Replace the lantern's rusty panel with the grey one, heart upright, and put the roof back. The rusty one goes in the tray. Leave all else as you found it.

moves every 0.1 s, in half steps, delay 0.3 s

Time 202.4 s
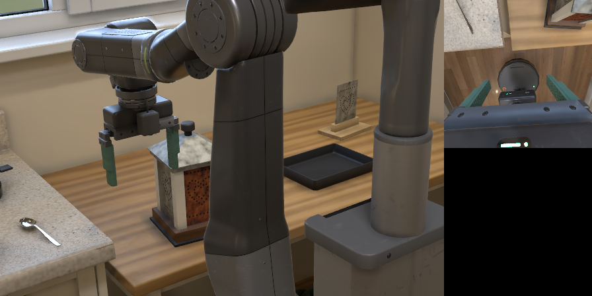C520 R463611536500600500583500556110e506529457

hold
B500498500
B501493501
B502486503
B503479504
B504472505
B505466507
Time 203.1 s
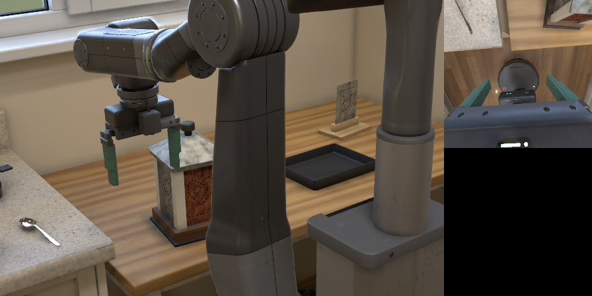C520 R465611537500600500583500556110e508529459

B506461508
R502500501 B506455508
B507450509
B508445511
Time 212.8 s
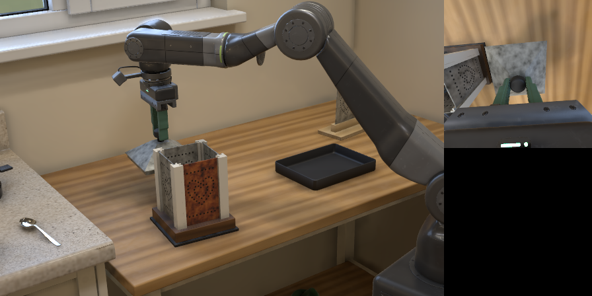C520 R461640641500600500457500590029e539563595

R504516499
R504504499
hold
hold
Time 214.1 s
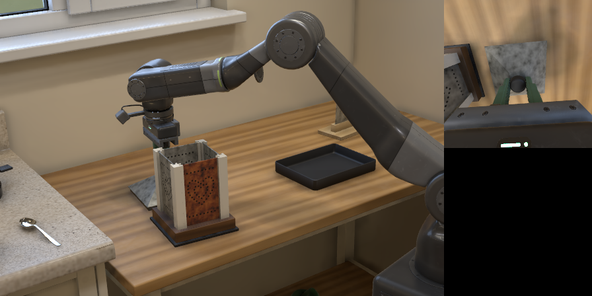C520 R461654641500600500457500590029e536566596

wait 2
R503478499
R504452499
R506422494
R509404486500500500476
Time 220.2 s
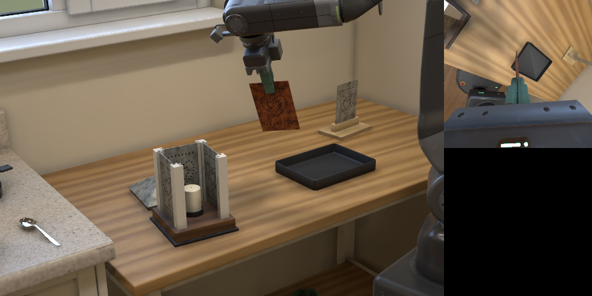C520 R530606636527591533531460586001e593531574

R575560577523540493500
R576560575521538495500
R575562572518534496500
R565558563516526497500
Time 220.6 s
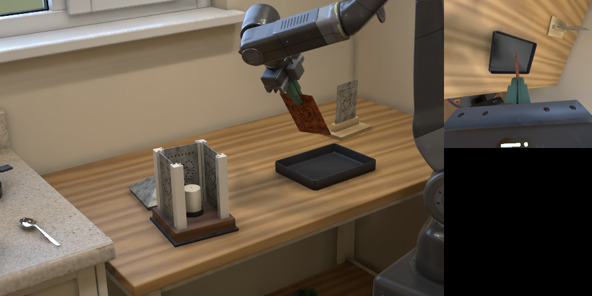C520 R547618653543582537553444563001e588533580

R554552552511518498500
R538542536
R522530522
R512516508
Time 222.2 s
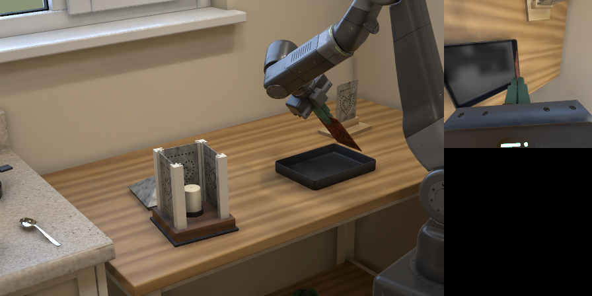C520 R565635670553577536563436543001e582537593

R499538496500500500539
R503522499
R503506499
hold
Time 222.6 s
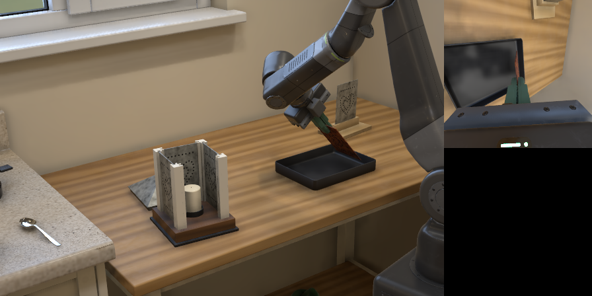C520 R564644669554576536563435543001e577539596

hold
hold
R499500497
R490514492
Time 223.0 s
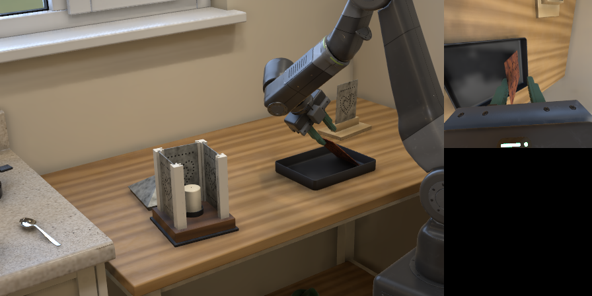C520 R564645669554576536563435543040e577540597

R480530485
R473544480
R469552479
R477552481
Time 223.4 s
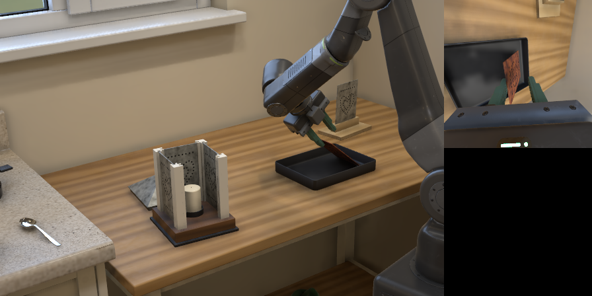C520 R561648668554576536563435543040e574541597

R484546486
R484526486
R482508485
R489498490
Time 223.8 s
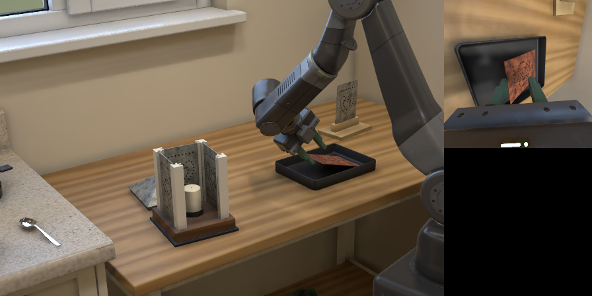C520 R556659664554576536563435543040e565546600

hold
hold
hold
hold
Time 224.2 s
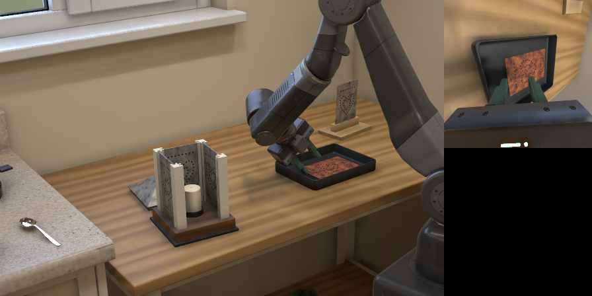C520 R553661662554576536563435543040e563547599

R501478498
R498454499
R499430502497492501500
R504414512491482501500
R515412537485472501500
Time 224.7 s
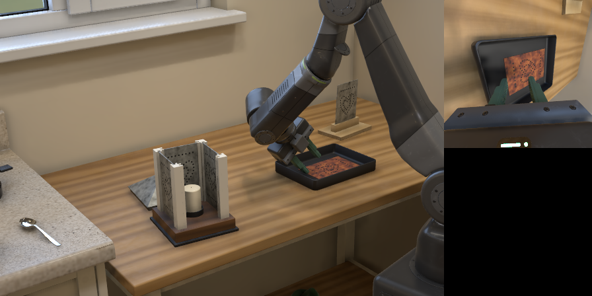C520 R552656662554576536563435543040e566545597

R525424562480460502500
R530442572480456504500
R531454574480454504500
R530466574478452503500
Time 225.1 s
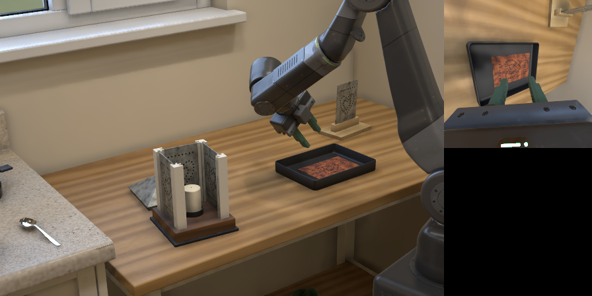C520 R554640668546580538555441559040e579537593

R530474572478452503500
R530478572478454503500
R531480570478454503500
R531484570478452501500
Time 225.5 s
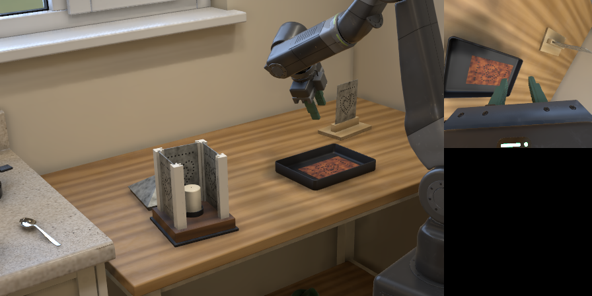C520 R562630687528589536527457586040e588536596

R532486568478452501500
R533488571478452503500
R533490571480454504500
R534492573480454504500
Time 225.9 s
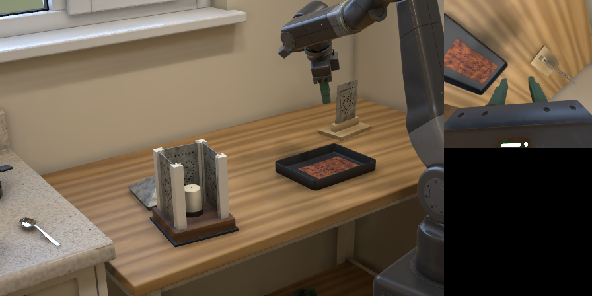C520 R568627701516594529499471596040e590539606

R537492576478454503500
R542496582478454503500
R542498586480456504500
R540502581484464503500
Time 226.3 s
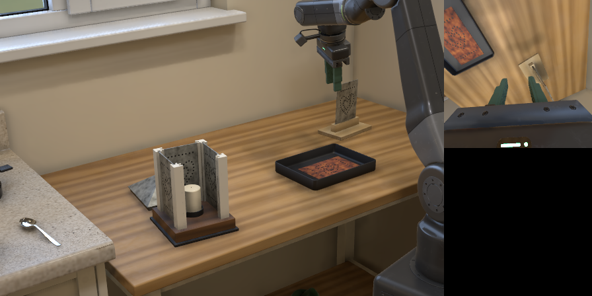C520 R577625719504599514461489592040e591547623

R535504569489472502500
R525506549494484500500
R515510531
R508504513
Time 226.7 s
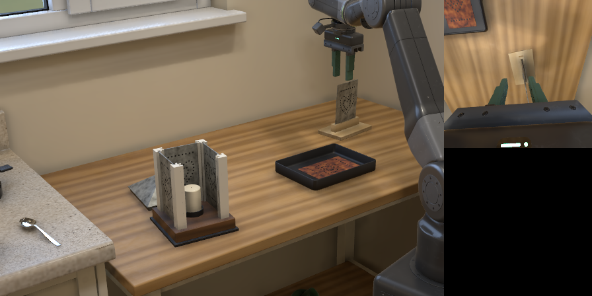C520 R586626738500600500437500578040e593564645

R503500503
hold
hold
hold
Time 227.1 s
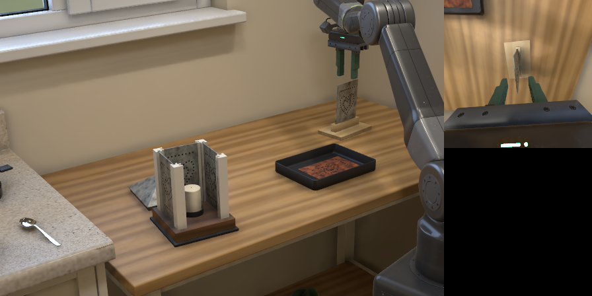C520 R588627742500600499436501577040e593570650

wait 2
R499496496
hold
R499496496
hold
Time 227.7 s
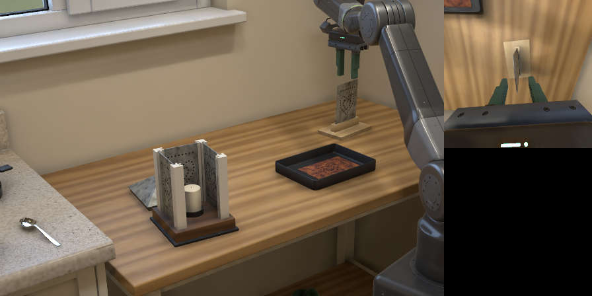C520 R588627742500600500436500577040e593570650

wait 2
R499520496
R498540495
R495544496
R497536497
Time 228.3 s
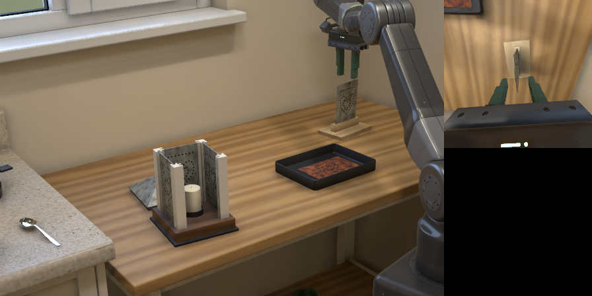C520 R587630742500600500436500577040e593570649

R499520496
hold
R499498496
hold
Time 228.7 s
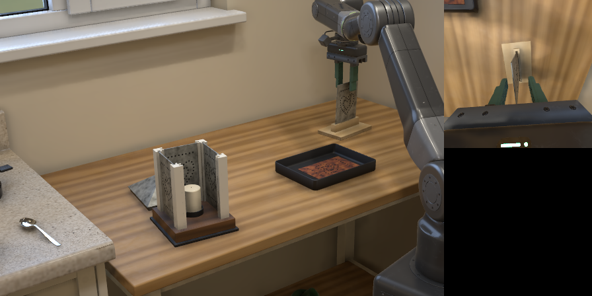C520 R587637742500600500436500577040e593570650

R501498498502500501460
hold
hold
hold
hold
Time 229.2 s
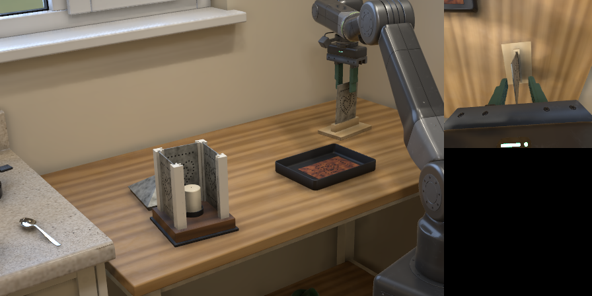C520 R587637742500600500436500577040e593569649

hold
hold
hold
R499476497
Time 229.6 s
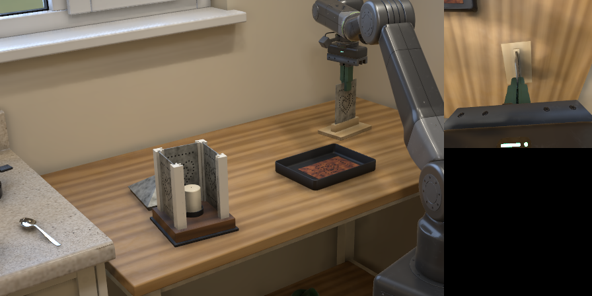C520 R587637742500600500436500577002e593569649

R498454495
R493442485
R483438471
R465438443499502502500
R450442417497504501500
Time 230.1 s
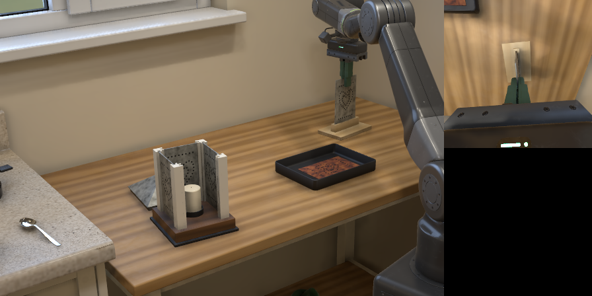C520 R586629741500600500436500577002e593568648

R442448404497504501500
R438458403499504502500
R437462402499504502500
R437464400497504501500
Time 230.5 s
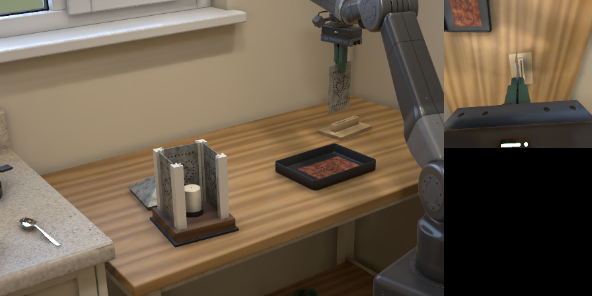C520 R576617725499600499437500578002e590554633

R437468400497506501500
R438470398499506502500
R436470397499504502500
R436472397497506501500
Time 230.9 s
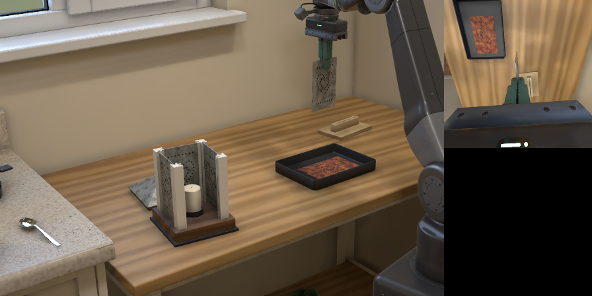C520 R562610703498600499441500580002e589543615

R435474399497506501500
R435474399497506501500
R435476399497506503500
R435476399499504504500
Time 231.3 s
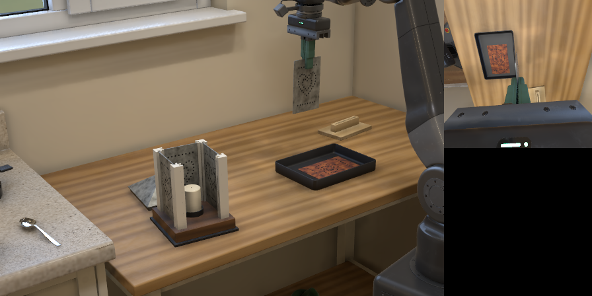C520 R547604681497600499444500583002e590536599

R438478398499504502500
R438478398497506501500
R435478399497506503500
R435480399497506503500
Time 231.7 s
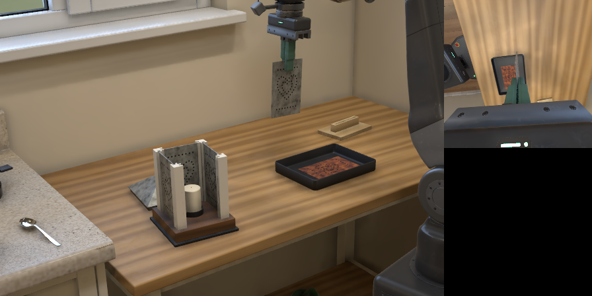C520 R533599659496600498447499585002e592533587

R436482397
R435482399499504502500
R435482399499506502500
R435482399497504501500
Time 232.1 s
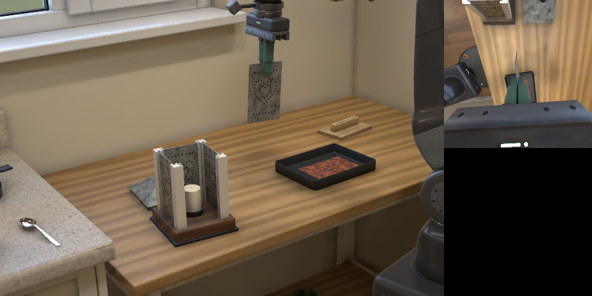C520 R520595639494600497451500587002e593531579

R435484399497504503500
R435486399497504503500
R437488402497504501500
R439490407
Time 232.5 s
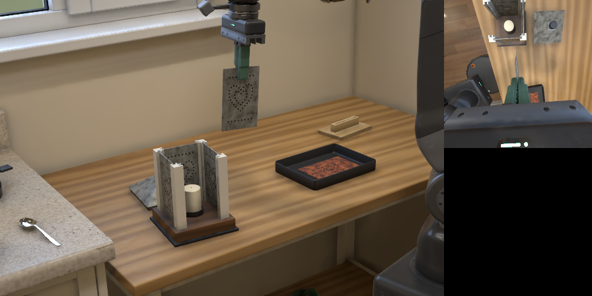C520 R505592616494600497454500589002e590532574

R448494423
R461498440499500502500
R478508465
R492514487
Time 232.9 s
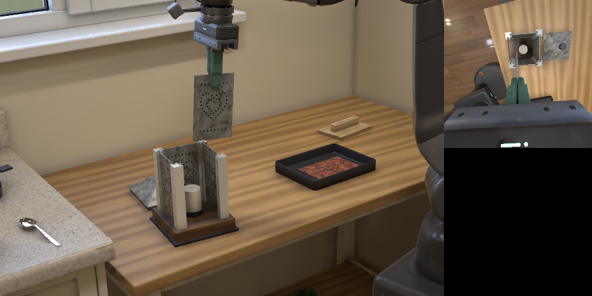C520 R491589595493600496456500590002e584533570

R499510497
R502502501
hold
hold
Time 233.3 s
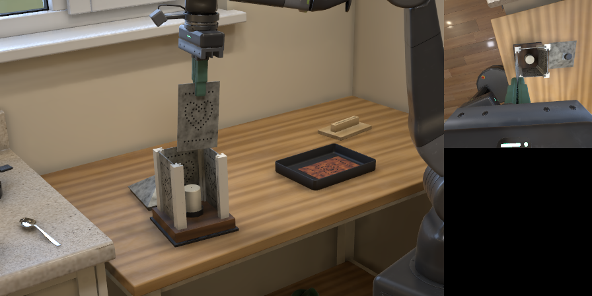C520 R487592589493600496456500590002e581534569

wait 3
R503500503
R505500504
hold
hold
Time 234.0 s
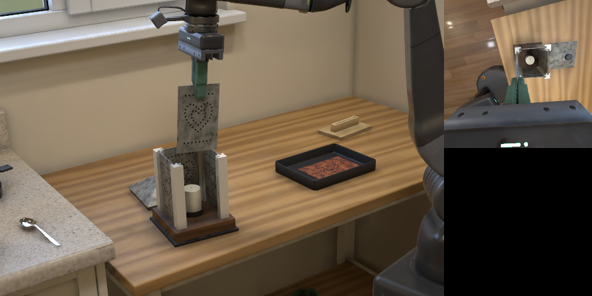C520 R487592589492600496456500590002e582534569

hold
R504510501
R504520501
R504518501
R504514501
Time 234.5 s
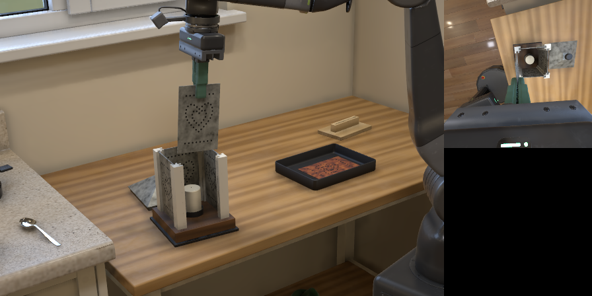C520 R487593589492600496456500590002e582534569

R506508502
R508504503
R506506502
R504508501
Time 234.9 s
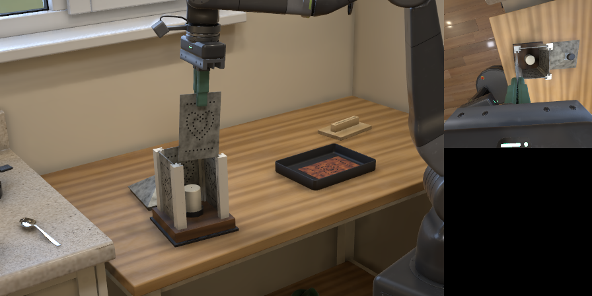C520 R488597589492600496456500590002e582533569

R500512500501500496500
R499514497502500494500
R501510498
hold
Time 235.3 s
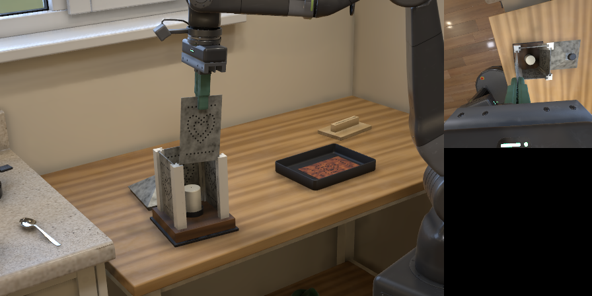C520 R488599589493600496456500590002e582534569

hold
R498512499504500495500
R495526496505500491500
R495538496503500491500
R497542497502500494500
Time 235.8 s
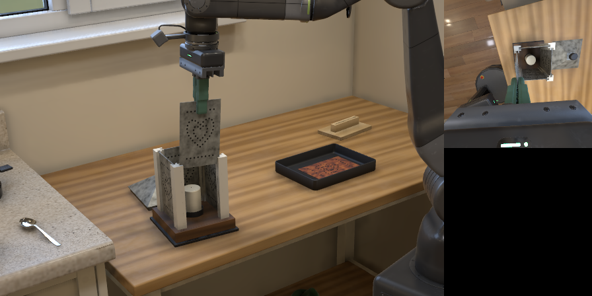C520 R487600589494600497456500590002e580534569

R500554500503500497500
R502566501
R503570499
R502570501
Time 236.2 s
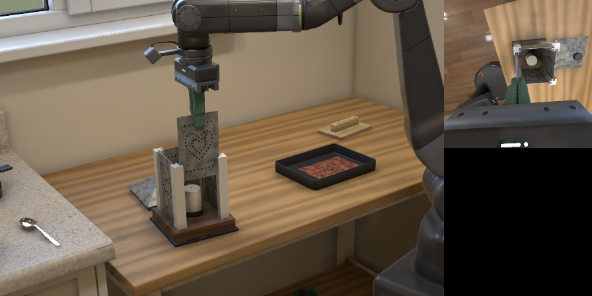C520 R486612588500600500456500590002e575536569

R504560501
R504548501
R504534499
R502522501
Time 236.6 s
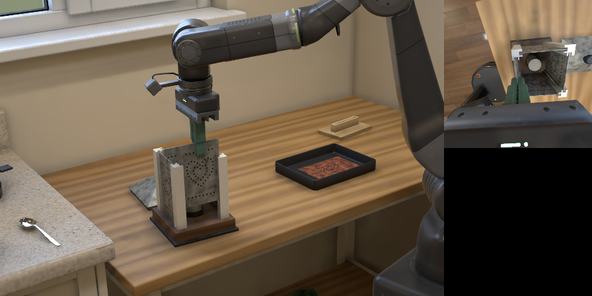C520 R485626588500600500456500590002e571538569

R502508501
hold
hold
R504502501500500500525
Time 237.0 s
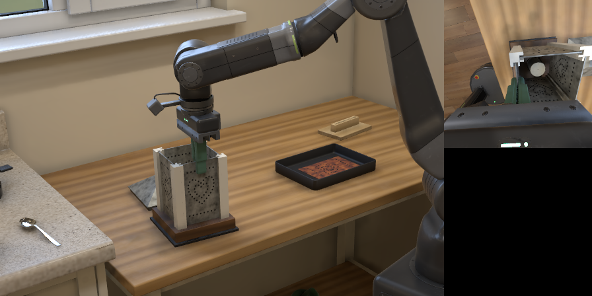C520 R485633588500600500456500590002e569538569

hold
hold
hold
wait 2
R503486499
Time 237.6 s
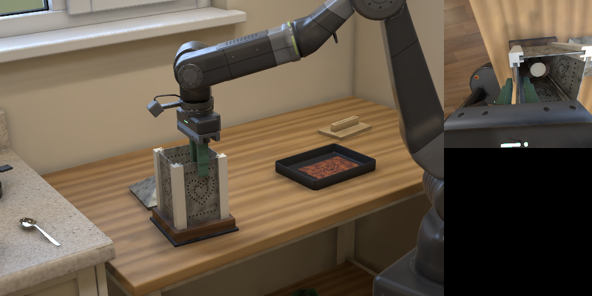C520 R486633588500600500456500590027e569538569

R503468499
R501450504
R496438511
R486440533
R471448564
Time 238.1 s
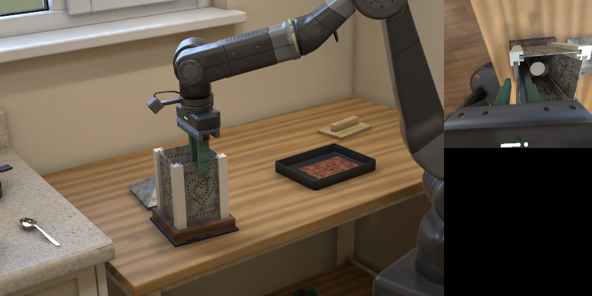C520 R485627589500600500456500590027e571538569

R461462588498500499534
R455478599
R454494603
R455508601
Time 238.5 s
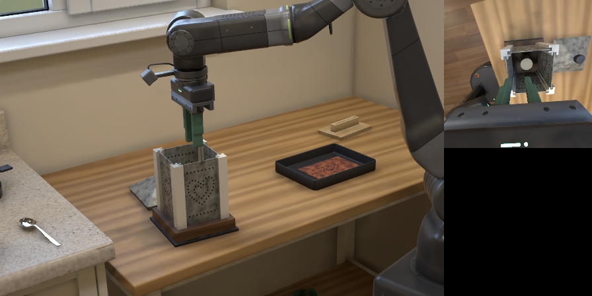C520 R481616599500600500456500590027e566540574

R456524597
R459542594
R466562581
R473580567
